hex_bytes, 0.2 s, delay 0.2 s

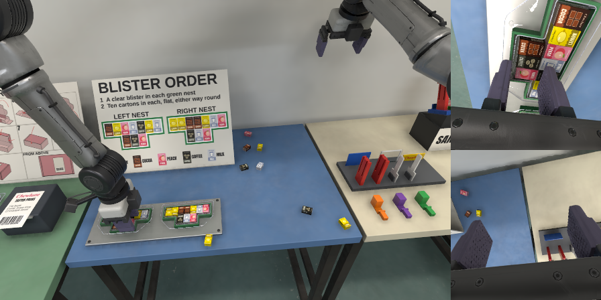R 302 252 743, -2 93 37, 100 0 6, 94. L -282 541 402, 0 100 0, -5 0 100, 35. Base. Camera 576, -4 63 78, 100 6 0

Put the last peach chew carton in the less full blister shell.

8008008008008008000008917EF74A80080080034B800800800
